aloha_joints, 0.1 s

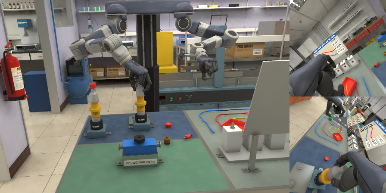R joints 44 68 -78 79 90 -68 -42, 536 -134 196, 0 0 -100, 34 94 -1, 30, tips 15 24 124, 24 69 125, 6 69 125, -10 41 57, -21 41 52. L joints 72 68 -118 122 -14 -57 88, 500 208 213, 52 0 -85, -85 0 -52, 34, tips 16 -13 109, 15 -81 110, 6 -44 74, -9 -40 66, -21 -39 59. Torso joints 705. Base. Camera 1572 -255 488, -94 13 -30, 14 99 -3
[1.256, 1.190, -2.056, 2.125, -0.248, -0.998, 1.533, 0.36, 0.016, -0.013, 0.109, 0.015, -0.081, 0.110, 0.006, -0.044, 0.074, -0.009, -0.040, 0.066, -0.021, -0.039, 0.059, 0.766, 1.192, -1.362, 1.384, 1.568, -1.193, -0.725, 0.32, 0.015, 0.024, 0.124, 0.024, 0.069, 0.125, 0.006, 0.069, 0.125, -0.010, 0.041, 0.057, -0.021, 0.041, 0.052, 0.705, 0.000, 0.000, 0.000]

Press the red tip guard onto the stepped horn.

[1.256, 1.189, -2.057, 2.124, -0.250, -0.998, 1.533, 0.36, 0.015, -0.013, 0.109, 0.015, -0.081, 0.111, 0.006, -0.044, 0.074, -0.010, -0.040, 0.065, -0.021, -0.039, 0.059, 0.837, 1.139, -1.397, 1.578, 1.245, -1.095, -0.182, 0.16, 0.016, 0.036, 0.121, 0.023, 0.064, 0.124, 0.006, 0.062, 0.123, -0.010, 0.041, 0.057, -0.021, 0.041, 0.051, 0.706, 0.000, 0.000, 0.000]
